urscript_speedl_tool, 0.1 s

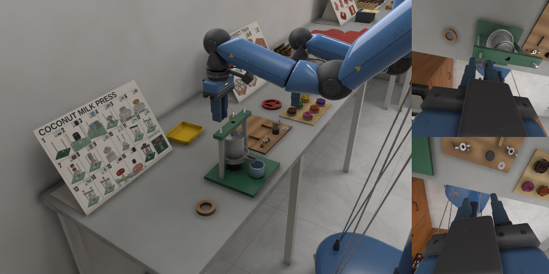R 290 607 1181, 0 100 0, 19 0 98, 42. L 13 531 957, 0 100 0, 57 0 82, 21. Base. Camera 788, -3 54 84, 100 6 0

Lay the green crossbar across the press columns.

speedl(in_tool([0.000, 0.000, 0.000, 0.00, 0.00, 0.00]), a=5) # right
rq_move(141) # right
speedl(in_tool([0.001, 0.000, 0.046, 0.00, 0.00, 0.00]), a=5) # left
rq_move(226) # left
set_base([0.000, 0.000, 0.00])
